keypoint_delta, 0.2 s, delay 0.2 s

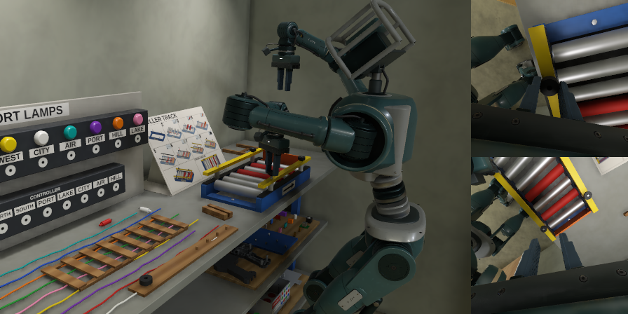R 191 158 1593, 0 100 0, -56 0 83, 32. L 142 422 1360, 0 100 0, -55 0 83, 29. Base. Camera 1365, 1 27 96, 100 -4 0

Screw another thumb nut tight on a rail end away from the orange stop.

R499500500501500500501500500 L500496500507499490492499511 B500500500
